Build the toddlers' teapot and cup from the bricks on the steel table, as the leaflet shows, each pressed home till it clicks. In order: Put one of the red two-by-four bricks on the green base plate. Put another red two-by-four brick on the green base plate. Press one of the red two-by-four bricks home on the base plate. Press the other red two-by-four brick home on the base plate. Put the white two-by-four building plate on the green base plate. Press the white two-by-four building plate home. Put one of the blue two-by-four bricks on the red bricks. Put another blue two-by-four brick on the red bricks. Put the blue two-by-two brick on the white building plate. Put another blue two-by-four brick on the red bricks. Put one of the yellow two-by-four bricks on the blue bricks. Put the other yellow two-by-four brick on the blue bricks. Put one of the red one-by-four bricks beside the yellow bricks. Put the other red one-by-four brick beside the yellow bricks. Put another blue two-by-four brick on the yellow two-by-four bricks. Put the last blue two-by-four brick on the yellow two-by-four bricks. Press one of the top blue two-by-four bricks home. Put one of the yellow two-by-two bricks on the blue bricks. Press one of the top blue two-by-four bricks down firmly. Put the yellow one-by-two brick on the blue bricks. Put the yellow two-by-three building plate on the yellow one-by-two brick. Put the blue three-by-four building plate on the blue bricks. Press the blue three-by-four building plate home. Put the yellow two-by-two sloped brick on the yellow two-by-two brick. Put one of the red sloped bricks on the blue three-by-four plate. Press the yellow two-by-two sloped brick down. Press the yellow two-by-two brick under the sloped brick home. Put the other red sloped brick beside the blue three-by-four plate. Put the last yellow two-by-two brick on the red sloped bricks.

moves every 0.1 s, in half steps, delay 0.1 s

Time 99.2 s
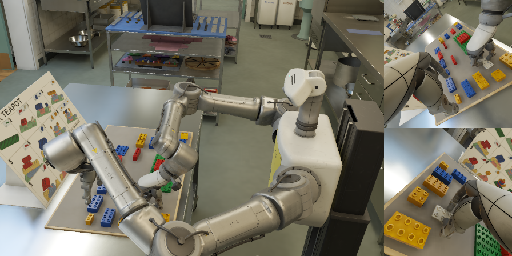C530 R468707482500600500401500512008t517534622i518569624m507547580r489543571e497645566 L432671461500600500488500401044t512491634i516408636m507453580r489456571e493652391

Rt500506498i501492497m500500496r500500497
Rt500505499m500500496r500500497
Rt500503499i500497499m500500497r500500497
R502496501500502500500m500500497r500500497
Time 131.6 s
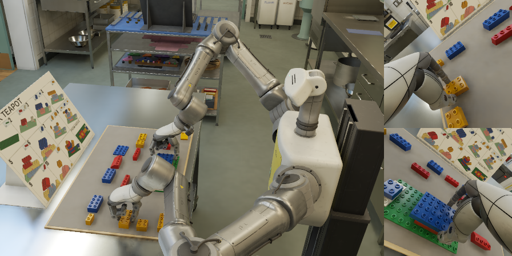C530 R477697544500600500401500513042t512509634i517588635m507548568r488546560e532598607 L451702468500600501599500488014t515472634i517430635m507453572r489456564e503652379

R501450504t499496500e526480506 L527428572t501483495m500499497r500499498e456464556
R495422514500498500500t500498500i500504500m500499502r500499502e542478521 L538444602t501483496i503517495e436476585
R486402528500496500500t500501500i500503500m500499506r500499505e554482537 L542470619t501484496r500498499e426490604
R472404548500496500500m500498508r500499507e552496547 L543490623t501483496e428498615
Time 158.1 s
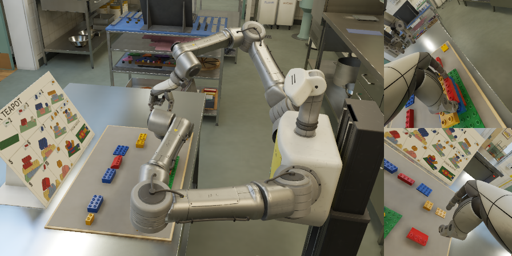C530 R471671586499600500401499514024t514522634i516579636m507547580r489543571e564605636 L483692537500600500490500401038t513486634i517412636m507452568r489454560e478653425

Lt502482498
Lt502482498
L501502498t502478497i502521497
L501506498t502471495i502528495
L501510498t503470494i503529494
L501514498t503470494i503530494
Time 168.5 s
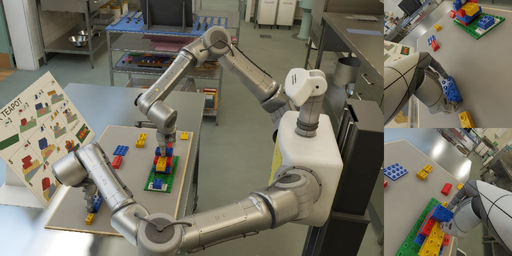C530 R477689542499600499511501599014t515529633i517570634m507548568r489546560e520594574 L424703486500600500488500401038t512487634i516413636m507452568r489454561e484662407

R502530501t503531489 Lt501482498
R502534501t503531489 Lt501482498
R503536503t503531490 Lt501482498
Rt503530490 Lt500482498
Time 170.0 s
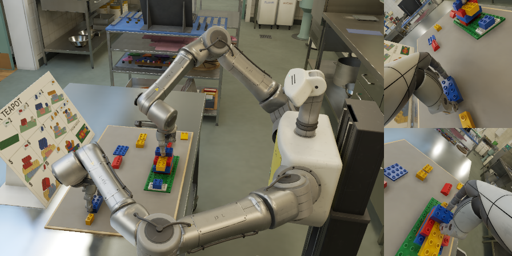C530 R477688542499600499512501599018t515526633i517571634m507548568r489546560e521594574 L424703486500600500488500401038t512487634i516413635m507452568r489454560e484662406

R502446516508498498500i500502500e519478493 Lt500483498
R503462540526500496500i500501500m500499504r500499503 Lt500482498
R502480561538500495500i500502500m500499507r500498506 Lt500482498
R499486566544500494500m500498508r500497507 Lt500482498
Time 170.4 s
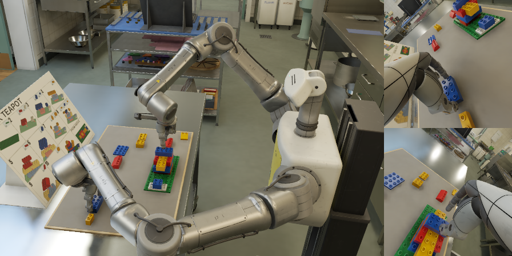C530 R477680547500600507511493599021t514524633i517575635m507548569r489546561e524590573 L424703486500600500488500401038t512487634i517413635m507452568r489454560e484662406

R500490551536500494500t500500501m499500507r500499506 Lt500482498
R502494526520500497500i500501500m499500505r500499504 Lt500482498
Rr500500503 Lt500482498
R503500503 Lt500482498
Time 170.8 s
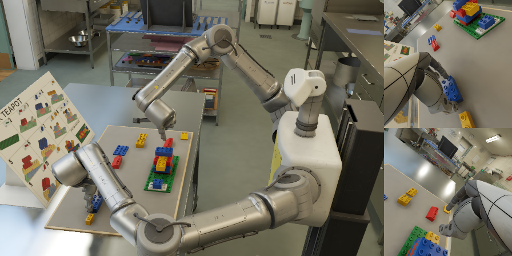C530 R477678557504596529510470595022t514524634i517577635m506547578r489544569e524590568 L424703486500600500488500401038t512487634i517413635m507452568r489454560e484662406

Lt500482498
Lt500482498
Lt500482498
R502502501 Lt500482498
Lt500482498
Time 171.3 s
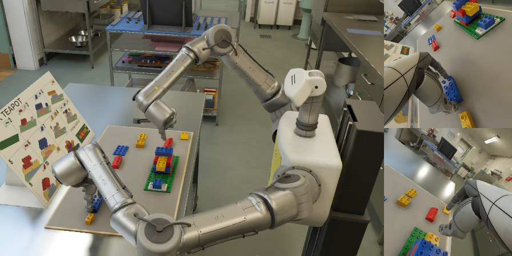C530 R477678558504595530511470595022t514524634i517578635m506546579r489544571e524590567 L424703486500600500488500401038t512487634i517413635m507452568r489454560e484662406

R502502501 Lt500482498
Rm500501501 Lt500482498
Lt500482498
Rt500498500i500502500 Lt500482498
Rt499495500i499505500 Lt500482498
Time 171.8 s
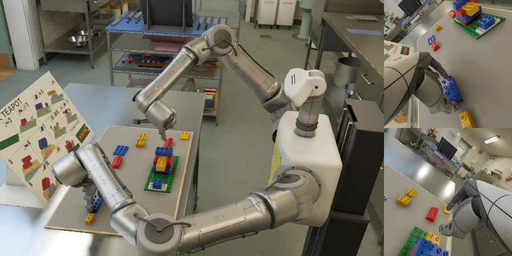C530 R477678558504595530511470595022t514524634i517578635m506547580r489544571e523590567 L424703486500600500488500401038t512487634i517413635m507452568r489454560e484662406

Rt499492500i500508500 Lt500482498
Rt499490500i500510500 Lt501482498
Rt498489499i500511500 Lt501482498
Rt498489499i500511500 Lt501482498
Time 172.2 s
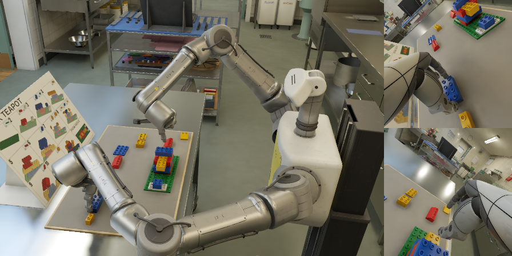C530 R477678558504595530511470595034t513516634i516586635m506547580r489544571e523590567 L424703486500600500488500401038t512487634i517413635m507452568r489454560e484662406

Rt498489500i500510500 Lt501482498
Rt498489500i500510500 Lt501482498
Rt498490500i500510500 Lt501482498
Rt498490500i500510500 Lt501482498
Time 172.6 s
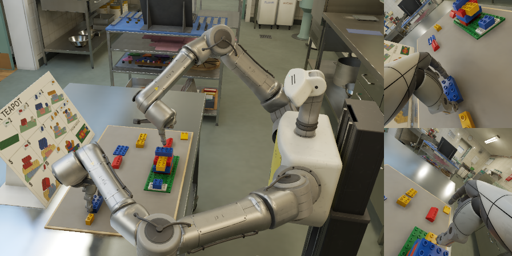C530 R477678558504595530511470595056t511501634i516600635m506547580r489544571e523590567 L424703486500600500488500401038t512487634i517413635m507452568r489454560e484662406

Rt499492499i500508499 Lt501482498
Lt501482498
Lt501482498
Lt501482498
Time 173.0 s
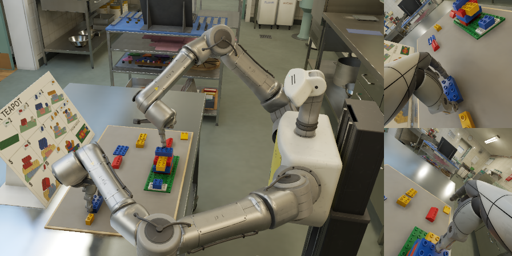C530 R477678558504595530511470595073t509491633i516612634m506547580r489544571e523590567 L424703486500600500488500401038t512487634i517413635m507452568r489454560e484662406

R505502503 Lt501482498
R508504506 Lt501482498
R508510508 Lt501482498
R505518505 Lt501482498
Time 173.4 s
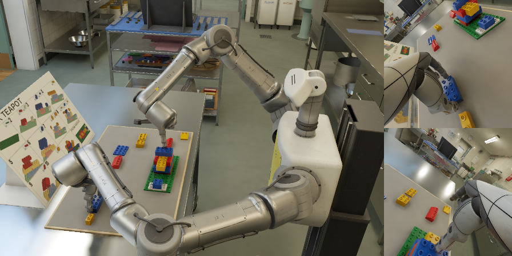C530 R477679558504595530511470595073t509490633i516612634m506547580r489544571e523590568 L424703486500600500488500401038t512487634i517413635m507452568r489454560e484662406

R503522503 Lt501482498
R503524503 Lt501482498
R503522503 Lt501482498
Rt500498500 Lt501482498
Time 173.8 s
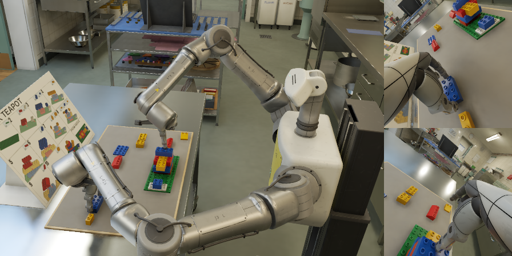C530 R478681558503596528511472595072t509492633i516612634m506547580r489544571e523591569 L424703486500600500488500401038t512487634i517413635m507452568r489454560e484662406

Lt501482498
Rt499496499 Lt501482498
Rt499495498 Lt501482498
R503508503 Lt501482498
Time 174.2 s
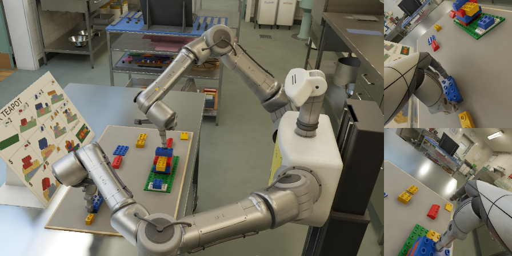C530 R477681558503596526511473596071t509493634i516612634m506547580r489544571e523591570 L424703486500600500488500401038t512487634i517413635m507452568r489454560e484662407

R502492501t499494498e499498478 Lt501482498
R499488496t499495498 Lt501482498
R497492486 Lt501482498
R497502488t500501500 Lt501482498
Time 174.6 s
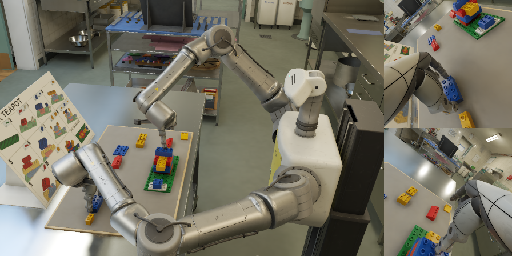C530 R477680558504596529511471595076t509488632i516612634m506547580r489544571e523591568 L424703486500600500488500401038t512487634i517413635m507452568r489454560e484662406

R499514496t500502501 Lt501482498
R500520502t500503502 Lt501482498
R501524504 Lt501482498
R501526504 Lt501482498
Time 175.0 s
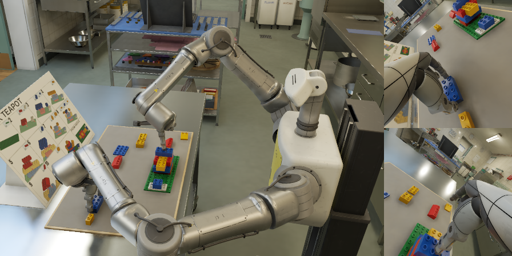C530 R477680556503596528510472595074t509489633i516612634m506547580r489544571e522591567 L424703486500600500488500401038t512487634i517413635m507452568r489454560e484662406

Lt501482498
Lt501482498
Lt501482498
Lt501482498
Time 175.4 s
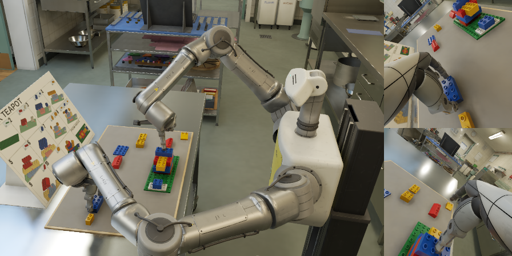C530 R477681556503597526510474596073t509491633i516612634m506547580r489544571e522592568 L424703486500600500488500401038t512487634i517413635m507452568r489454560e484662407

R501512504 Lt502482498
R502498501t500499500 Lt502482498
R503492503 Lt502482498
R502496510 Lt502482498
R503506512 Lt502482498
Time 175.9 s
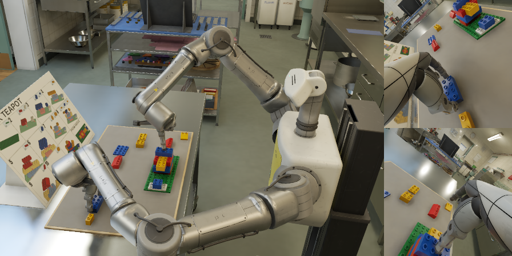C530 R477680556504596528510472595074t509490633i516612634m506547580r489544571e522591567 L424703486500600500488500401038t512487634i517413635m507452568r489454560e484662406

R504518509 Lt502482498i501519498
R503528505 Lt502481498
R503534505t500504501 Lt502481498
R501536506t501505501 Lt502481498i501519497
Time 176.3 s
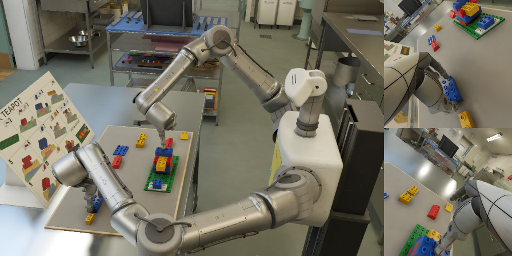C530 R477680557503596527511472596076t508487632i516612634m506547580r489544571e522591568 L424703486500600500488500401038t512487634i517413636m507452568r489454560e484662406

Rt501505502 Lt502481498
R501534504 Lt502481498
Rt501506502 Lt502481498
Rt501508502 Lt502482498i501518498
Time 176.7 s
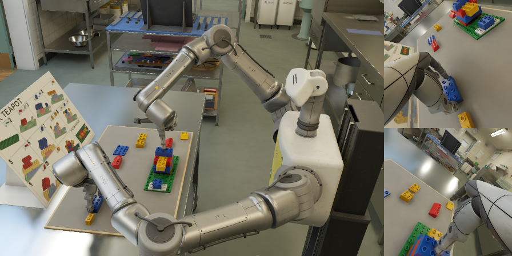C530 R477681557503597523511477597076t508488632i516612634m506547580r489544571e522592571 L424703486500600500488500401038t512487634i517413636m507452568r489454560e484662407

R503516503512500499500t501509501i500496501 L503480503500490500500t502482498
R501490504504500499500t502511501i500493501e504494489 L506452507500476500500t501482498i501517498e508470482
R493476514502486500500t502514502i500491501 L518428516500462500500t501482498e513454474
R481470525503466497500t502512501i500491500 L537418528500452500500t501482498
